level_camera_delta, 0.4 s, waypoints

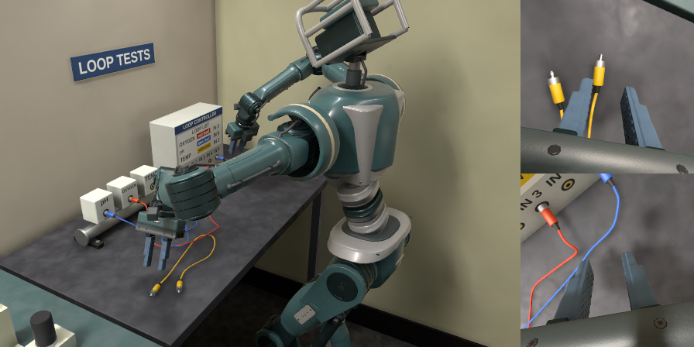R -79 592 1502, -25 91 32, 79 1 61, 30. L -249 656 892, -15 91 -40, -94 -1 34, 30. Base. Camera 1524, 1 42 91, 100 -2 0

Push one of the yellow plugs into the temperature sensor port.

R500500500 L505503492500490500500 B500500500
